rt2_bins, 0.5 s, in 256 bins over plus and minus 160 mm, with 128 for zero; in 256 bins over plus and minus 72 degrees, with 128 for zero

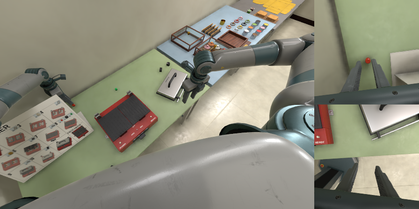R 408 -308 191, 0 0 -100, 22 -98 0, 49. L 717 417 55, 0 0 -100, -91 -42 0, 31. Base. Camera 119 -21 779, 46 -16 -87, -32 -95 0

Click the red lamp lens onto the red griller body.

0 128 128 128 128 128 128 157 124 129 101 128 128 128 194 128 128 128
